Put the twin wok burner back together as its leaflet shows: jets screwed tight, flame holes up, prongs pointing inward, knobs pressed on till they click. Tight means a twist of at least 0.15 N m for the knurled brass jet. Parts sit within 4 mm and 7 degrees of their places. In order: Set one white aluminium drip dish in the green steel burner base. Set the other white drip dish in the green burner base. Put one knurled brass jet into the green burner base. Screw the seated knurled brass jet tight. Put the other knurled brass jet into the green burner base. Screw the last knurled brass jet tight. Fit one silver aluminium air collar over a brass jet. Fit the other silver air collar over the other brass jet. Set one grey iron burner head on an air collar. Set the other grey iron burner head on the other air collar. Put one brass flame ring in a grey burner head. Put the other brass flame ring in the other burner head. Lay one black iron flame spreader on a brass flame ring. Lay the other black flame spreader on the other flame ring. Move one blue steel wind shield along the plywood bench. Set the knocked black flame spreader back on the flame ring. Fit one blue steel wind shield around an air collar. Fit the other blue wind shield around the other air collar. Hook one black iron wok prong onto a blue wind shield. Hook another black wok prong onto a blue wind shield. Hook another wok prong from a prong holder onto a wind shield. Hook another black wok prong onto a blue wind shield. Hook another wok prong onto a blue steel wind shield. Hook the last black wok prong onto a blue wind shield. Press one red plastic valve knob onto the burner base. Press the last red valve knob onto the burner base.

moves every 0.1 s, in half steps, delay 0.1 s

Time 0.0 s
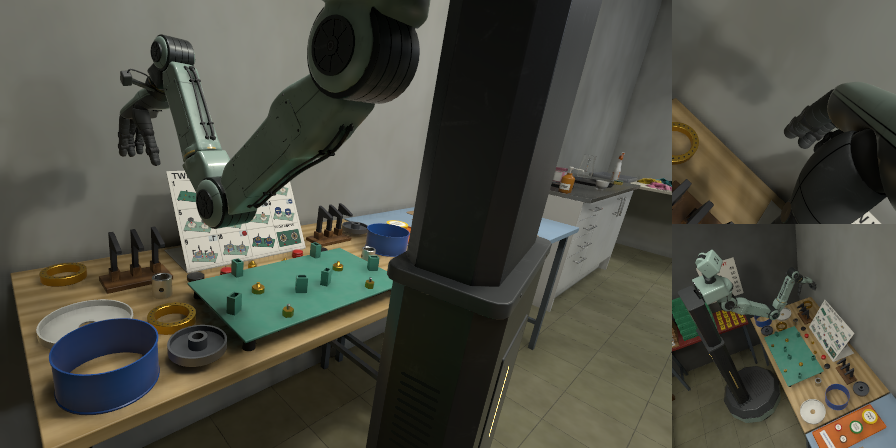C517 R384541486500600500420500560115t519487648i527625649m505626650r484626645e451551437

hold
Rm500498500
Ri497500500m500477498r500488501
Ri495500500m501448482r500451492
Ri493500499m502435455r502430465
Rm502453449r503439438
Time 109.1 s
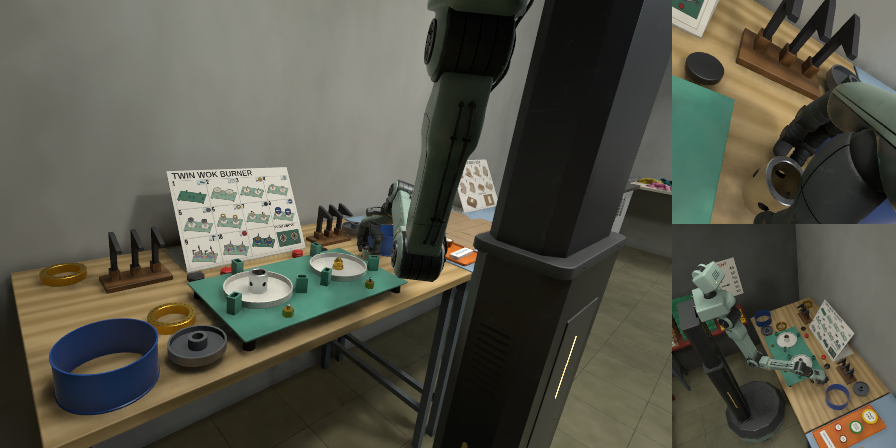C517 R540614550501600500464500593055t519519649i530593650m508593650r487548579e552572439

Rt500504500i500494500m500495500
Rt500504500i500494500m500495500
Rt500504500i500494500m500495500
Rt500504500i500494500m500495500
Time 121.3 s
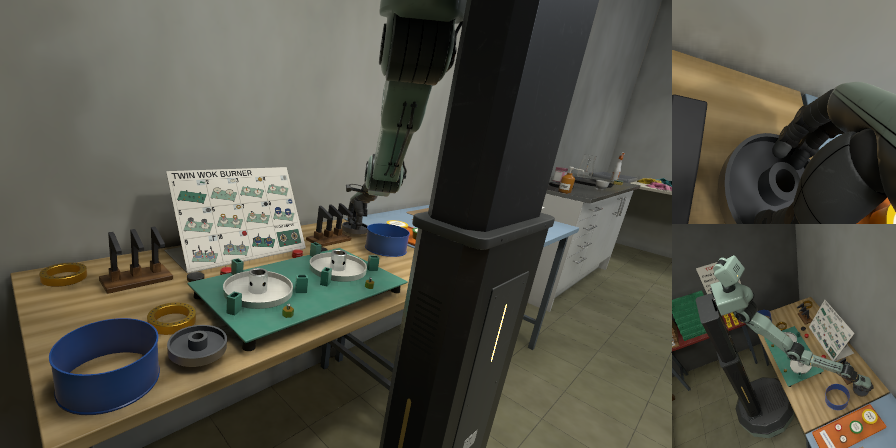C517 R533614624501600500480500598054t519519649i531593650m508592649r487548579e538542511

Rt500502500i500497500m500499500
Rt500505500i500494499m500496500
Ri500494499
Rt500505500i500494500m500495500
Rt500504500m500496500
Rt500504500i500496500m500496500
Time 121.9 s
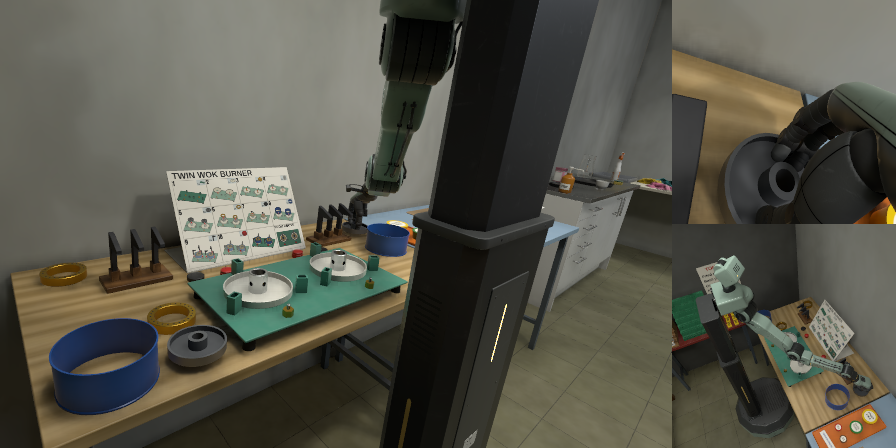C517 R533614624501600500480500598044t519524649i531586650m508588649r487548579e538542511

Rt500504500i500495500m500496500
Rt500504500i500495500m500496500
Rt500504500i500495500m500496500
Rt500505500i500495500m500496500
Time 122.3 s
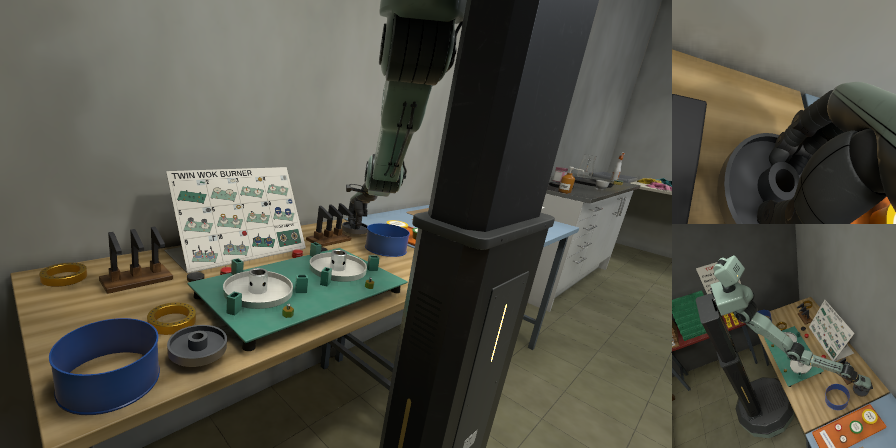C517 R533614624501600500480500598034t520529649i531581650m508583649r487548579e538542511

R500500500t500505500i500499500m500496500
Rt499500500m500499500
Rt500508498i499495499m500497499r500500499
Rt501516495i498490497m500494497r500500496
Rt501517495m500493497
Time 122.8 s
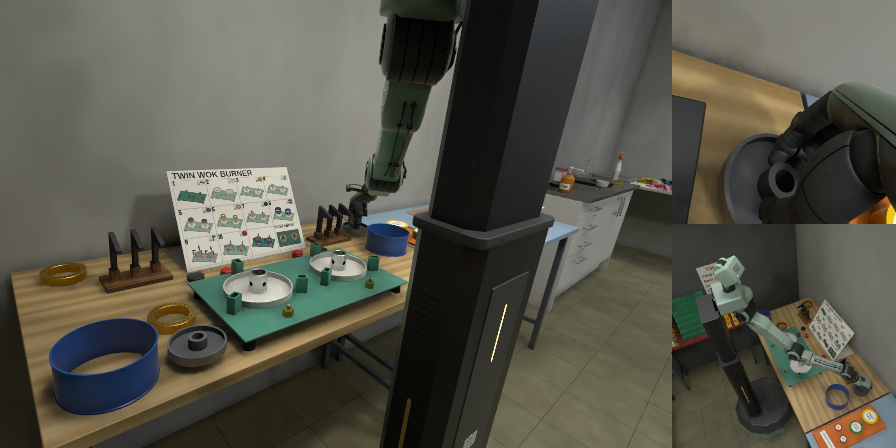C517 R533614624501600500480500598028t520532649i531579650m508580650r487548579e538542511

Ri499490498m500493498r500500496
R500496500r500500497
R500482500r500500497
R500464500r500500497
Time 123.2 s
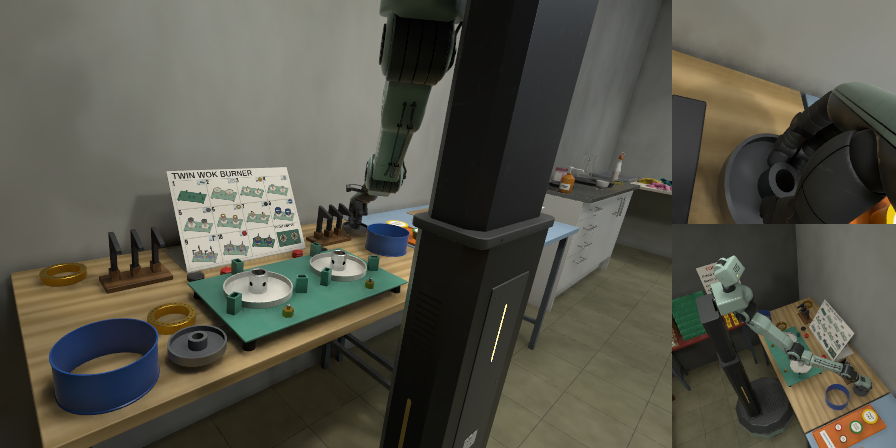C517 R533614624500600500480500598027t519533648i531578651m508580650r487548574e538542511

R499438502t502518496i498489497m499492497r500501497
R499416502t503520495i498488496m499490496r500501497
R500412500t503523494i497487496r500501497
R500420500m500490496
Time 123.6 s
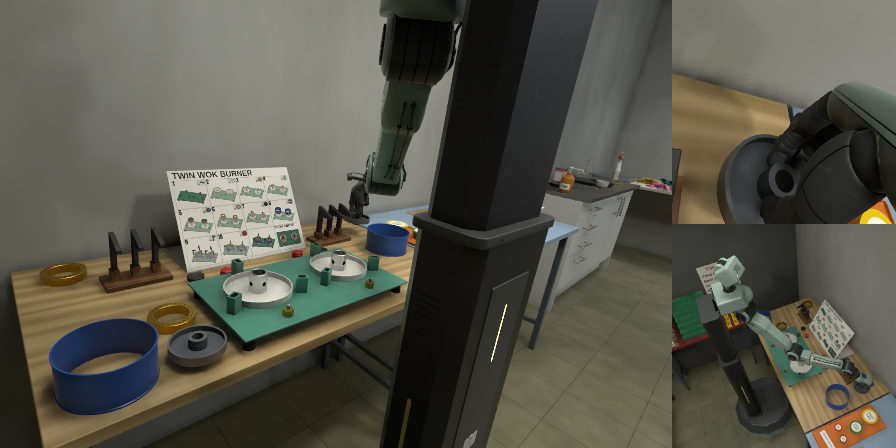C517 R533601624501600500480500598026t519533649i532578651m508579650r487549570e538543509

R499438502r500501498
R499454502r500502499
R500472500
hold
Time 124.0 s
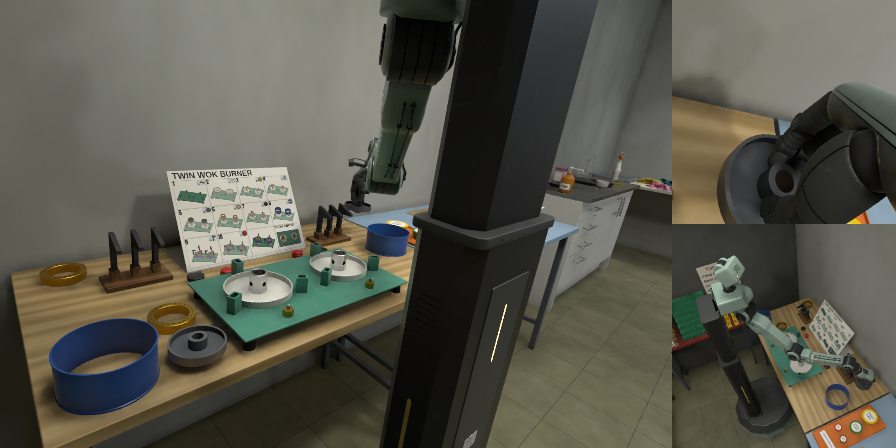C517 R533590624501600500480500598026t519533649i531578651m508579650r487551568e538543510

hold
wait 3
R499492497
hold
hold
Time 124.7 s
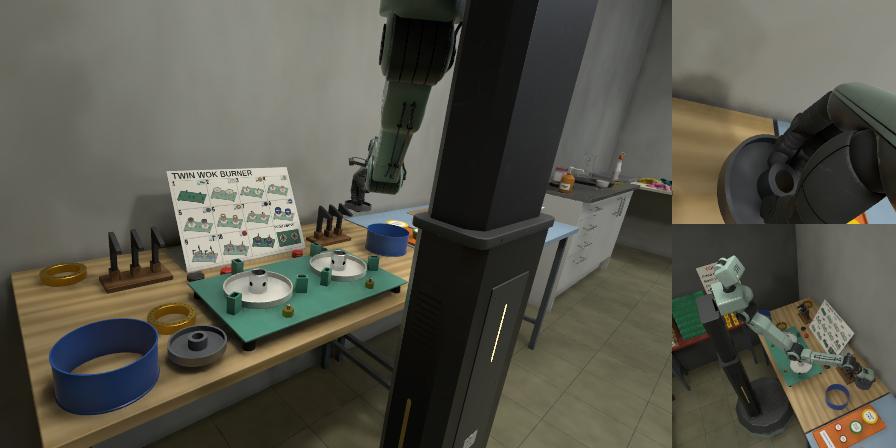C517 R533590624501600500480500598026t519533649i531578651m508579650r487551568e538543510

R501494498
hold
B499500500
B492500500
B478500500
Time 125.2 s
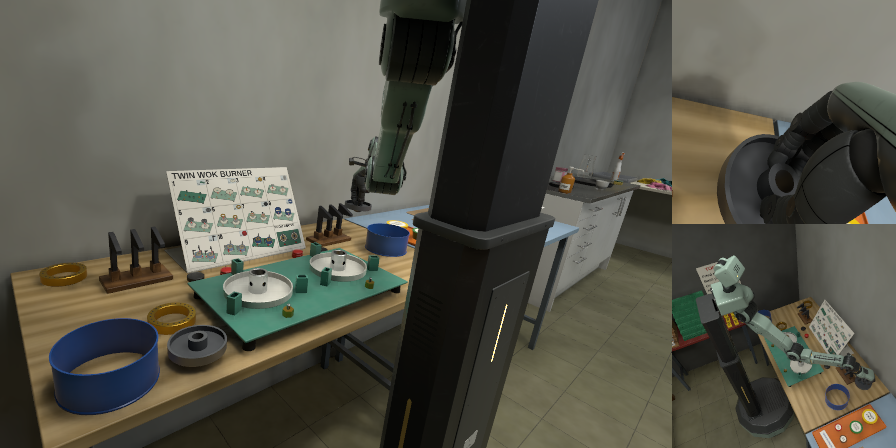C517 R533590624501600500480500598026t519533649i531578651m508579650r487551568e538543510

B465500500
B458500500
B458500500
B464500500
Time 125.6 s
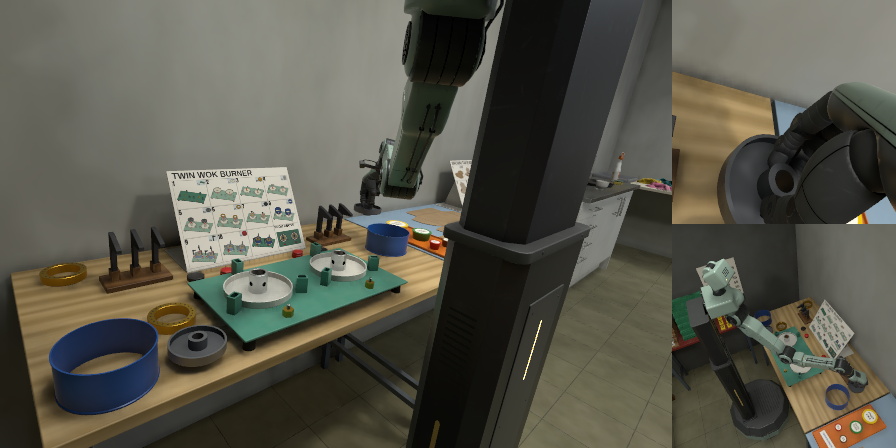C517 R544590612500600500480500598026t519533649i531578651m508579650r487552568e547542500

B476500500
hold
hold
hold
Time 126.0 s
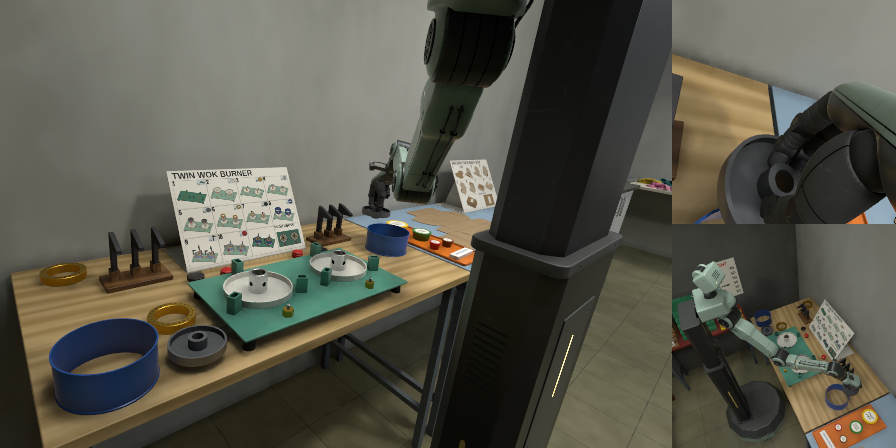C517 R549590606500600500480500598026t519533649i531578651m508579650r487552568e554543492

hold
hold
hold
hold
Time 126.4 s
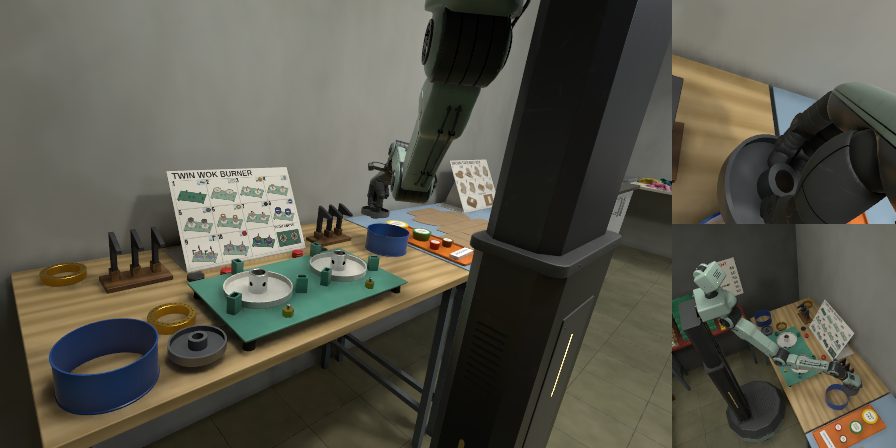C517 R549590606500600500480500598026t519533649i531578651m508579650r487552568e554543492

R498496499
hold
hold
R494480478500496500500
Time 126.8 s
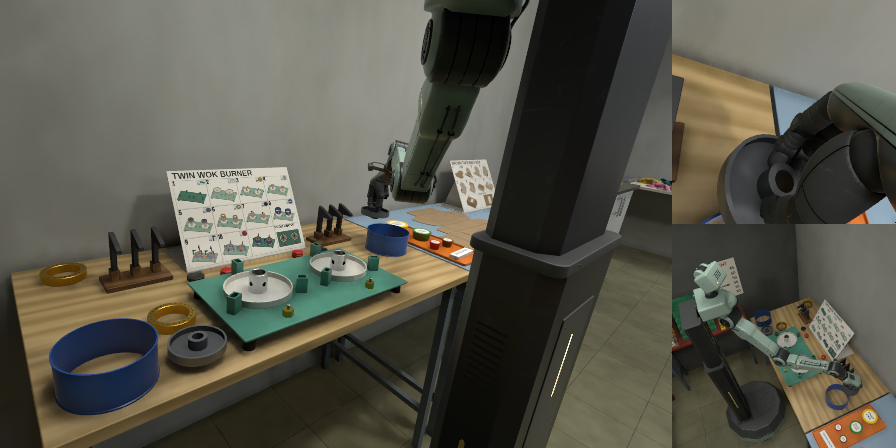C517 R549590606501600500480500598026t519533649i531578651m508579650r487552568e554543492

R484468456500494500500
R475470432500490500500
R467478414500486500500t504522493i498486495
R465486404500486500500
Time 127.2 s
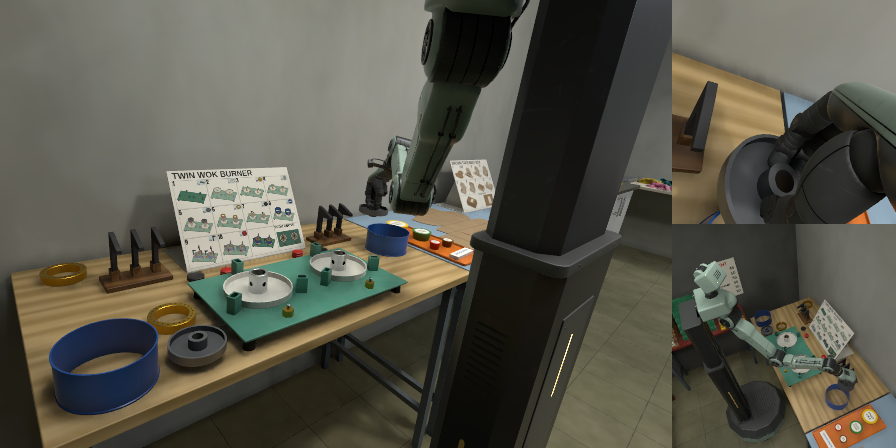C517 R545586595501600500474500597026t519533649i531578651m508579650r487552568e553549485

R466490402497486501500
R466496402497484501500
R465498404497484501500
R463498404497484501500
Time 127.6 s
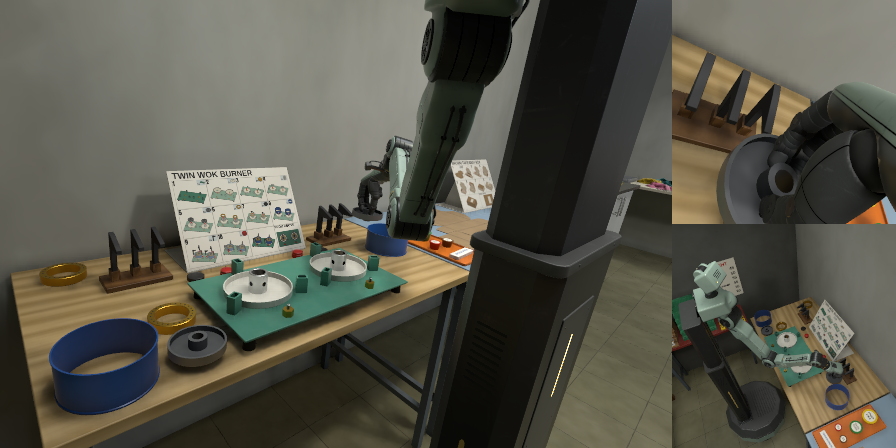C517 R537585574501600501463499593026t520533649i531578650m508579649r487552568e551560470

R463498404497484501500
R463498404497484501500
R466498402497484501500
R466500402496484500500
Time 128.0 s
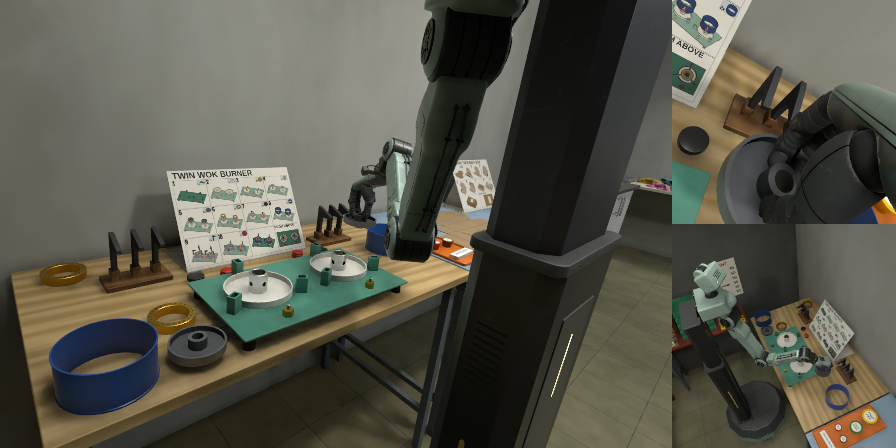C517 R529585553500600501453499588026t520533649i531578650m508579649r487552568e549568454

R463500404497484501500
R463500404497484501500
R466500402497486501500
R466498402497486501500
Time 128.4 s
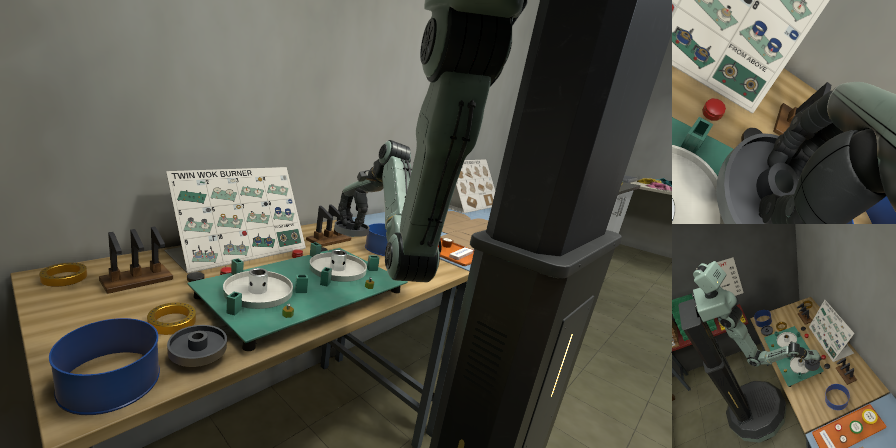C517 R522586532500600501443500582026t520533649i531578650m508579649r487552568e548572438

R467498405498484499500
R470500419498486499500
R476500435497490501500
R487498464497494501500
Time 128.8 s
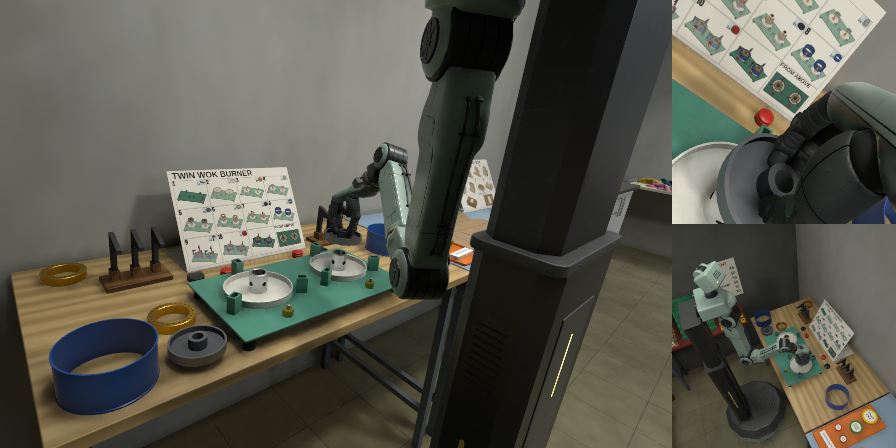C517 R515587513501600501435500576026t520533649i531578650m508579649r487552568e549574422

hold
R500496500
Rt501522494m500491497
hold
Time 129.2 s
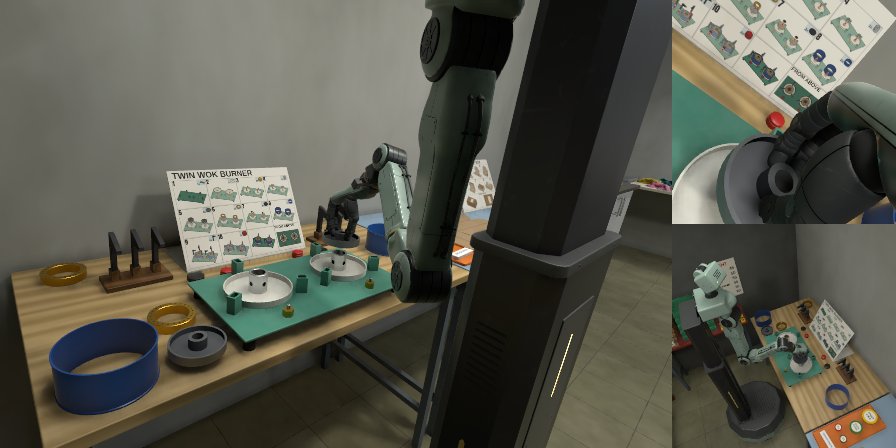C517 R514587510501600500433501575026t520533649i531578650m508579649r487552568e549574418

hold
R502510501
R502528501
R502534501
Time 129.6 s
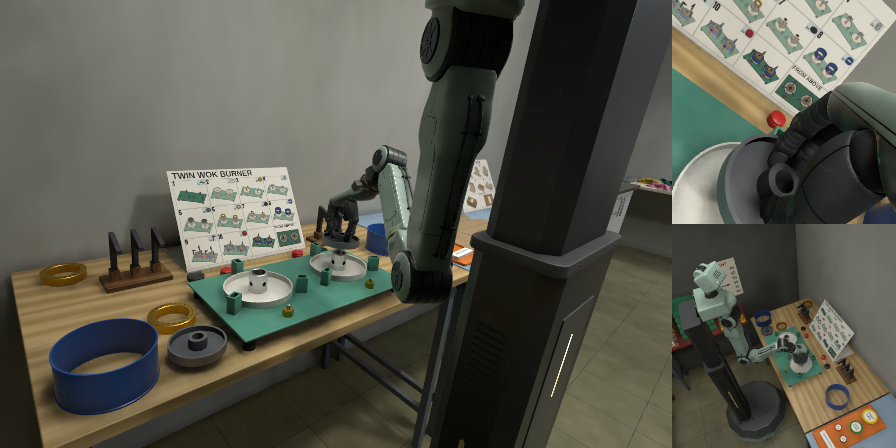C517 R514589510501600500433501575026t519533649i531577650m508579650r487552568e550574418

R500528500
R501514498
hold
hold
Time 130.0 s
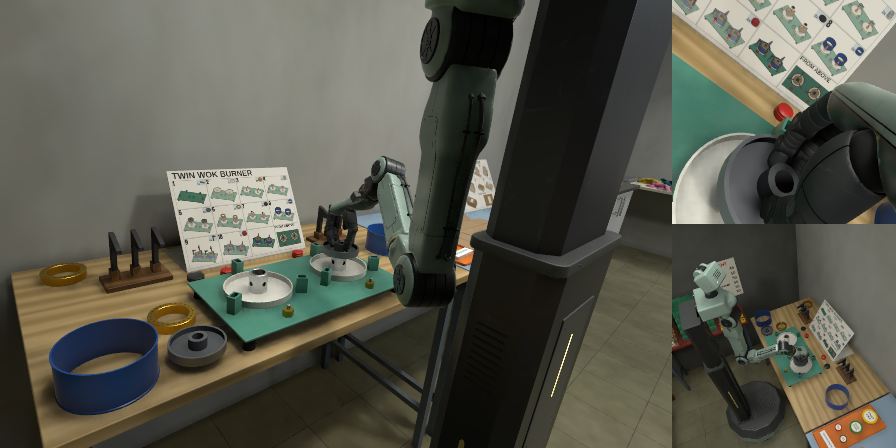C517 R514595510501600500433501575026t519533649i531577650m508579650r487552568e550574415

R500496500
hold
hold
Rt503523493
R500498500
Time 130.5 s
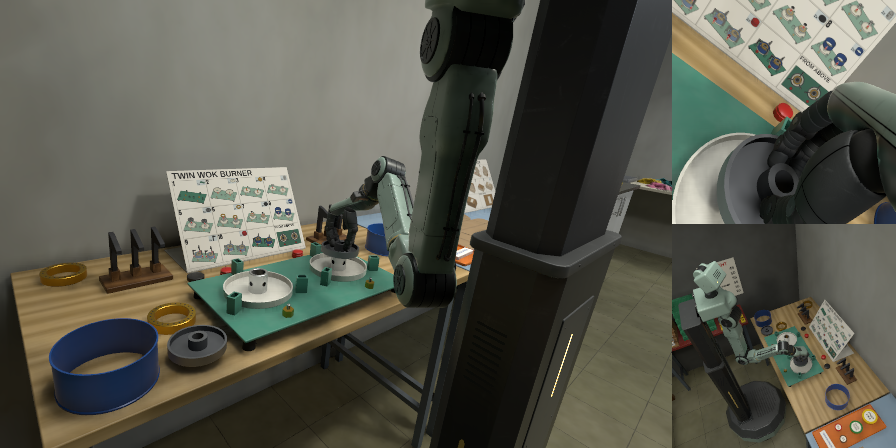C517 R514595510501600500433501575026t519533649i531577650m508579650r487552568e550574414

hold
hold
R500500500t502517495i498490497m500493497
Rt501506499i499497499m500498499
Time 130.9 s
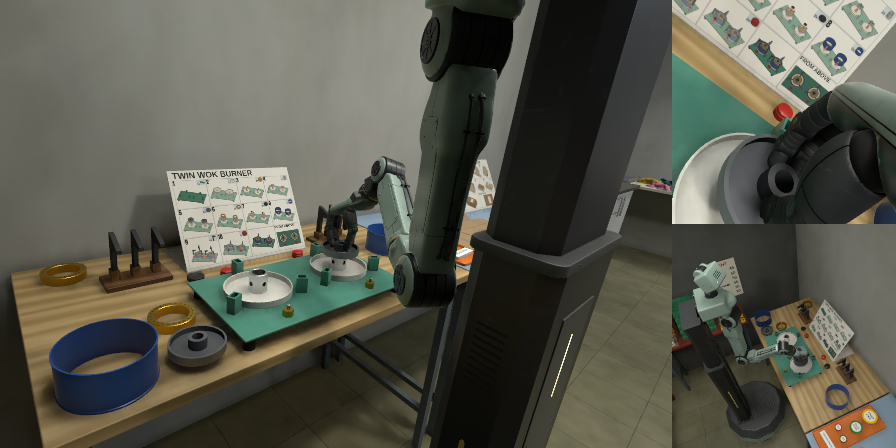C517 R514595510501600500433500575026t519533649i531577650m508579649r487552568e550574414

Rt500499500i500501500m500501500
hold
Ri500501500m500501500
Rt500500499i500501500m500501500
Rt500498500i500503500m500504500
Rt500494500i500508500m500507501r500499503
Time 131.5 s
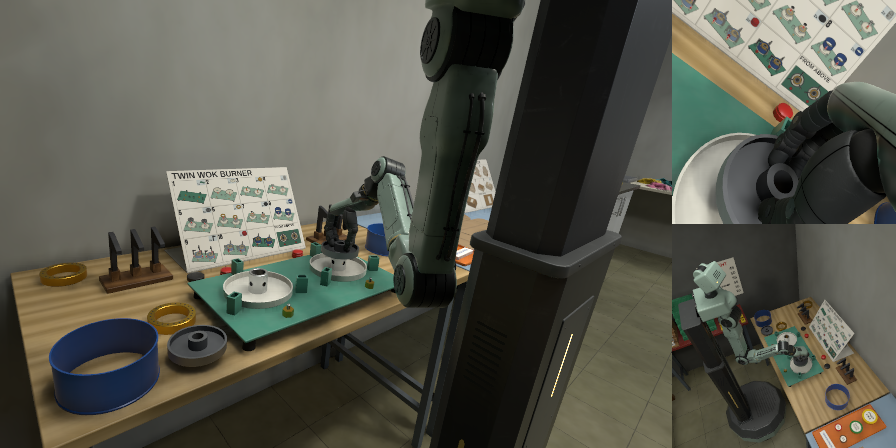C517 R514595510500600500434501575031t519530649i531580650m508580649r487552568e550574415

Rt500491500i500510500m500510501r500498507
Ri500509500m500508500r500497508
Rr500498507
Ri499502500r500499505
